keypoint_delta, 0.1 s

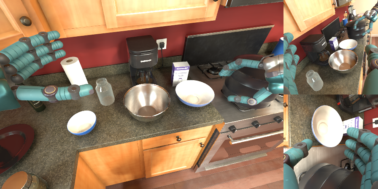R 417 435 527, -59 63 50, -12 -68 72, 98, tips 0 -69 232, 37 57 234, 0 57 234, -37 57 234. L -247 209 379, 78 7 62, 59 26 -76, 202, tips 0 120 232, 37 -117 234, 0 -117 234, -37 -117 234. Camera 644, -4 67 74, 100 5 0

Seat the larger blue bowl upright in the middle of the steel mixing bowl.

R492506503527502509502533474t500512500i500488500m500488500r500488500 L499500500501500500501500500
